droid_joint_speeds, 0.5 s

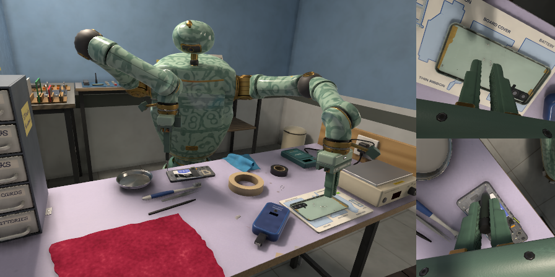R joints 143 23 -120 111 -88 79 -32, 494 -91 97, 1 -1 -100, -100 9 -1, 11. L joints 125 38 -121 59 -97 86 25, 699 377 55, 11 3 -99, 57 -82 4, 12. Torso joints 140. Base. Camera 1282 -34 419, -94 9 -34, 8 100 5

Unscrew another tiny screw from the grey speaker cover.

[-0.04, 0.02, 0.04, 0.00, -0.05, 0.05, -2.09, 1.00, 0.00, 0.00, 0.00, 0.00, 0.00, 0.00, 0.00, 0.89, 0.000, 0.000, 0.000, 0.000]
